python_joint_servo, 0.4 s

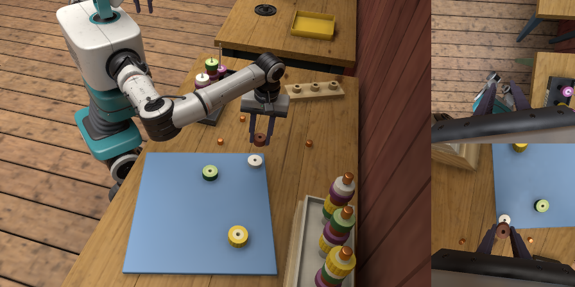R joints 41 108 -31 97 -75 100 -48, 301 -571 128, 0 0 -100, -71 70 0, 37. L joints 140 50 -94 121 -45 102 -54, 283 193 239, 1 0 -100, 79 -62 1, 40. Torso joints 381. Base. Camera -195 -1095 870, 37 57 -73, 84 -54 0
right.servo_j([0.710, 1.879, -0.535, 1.692, -1.315, 1.740, -0.836])
right.gripper.move(0.037)
left.servo_j([2.445, 0.881, -1.647, 2.107, -0.789, 1.786, -0.944])
left.gripper.move(0.040)
torso.move(0.381)
base.move(0.000, 0.000, 0.000)

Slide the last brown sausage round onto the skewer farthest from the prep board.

right.servo_j([0.779, 1.513, -0.356, 1.791, -1.510, 1.989, -0.639])
right.gripper.move(0.035)
left.servo_j([2.447, 0.884, -1.649, 2.111, -0.789, 1.783, -0.944])
